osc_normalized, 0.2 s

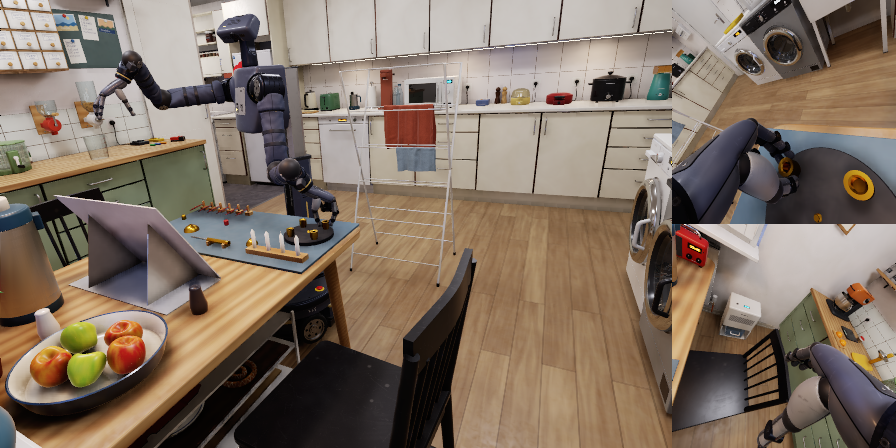R 607 -59 1187, 0 0 -100, 100 0 0, 96, tips 15 -12 123, 21 106 124, 4 106 125, -13 107 122, -28 104 102. L 99 644 800, 0 0 -100, 95 -31 0, 21, tips 15 -24 125, 24 -60 126, 6 -60 126, -10 -40 66, -21 -39 59. Base. Camera 719 1753 1270, -48 -80 -35, -84 53 -7

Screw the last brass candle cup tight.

[0.000, 0.000, 0.000, 0.000, 0.000, 0.000, -1.00, 0.000, 0.000, 0.000, 0.000, 0.000, 0.000, 0.000, 0.000, 0.000, 0.000, 0.000, 0.000, 0.000, 0.000, 0.000, 0.000, 0.003, 0.001, -0.003, 0.002, -0.685, 0.90, 0.003, -0.041, -0.005, -0.004, -0.006, -0.003, 0.000, -0.010, -0.005, 0.000, 0.000, 0.000, 0.000, 0.000, 0.000, 0.000, 0.000, 0.000]
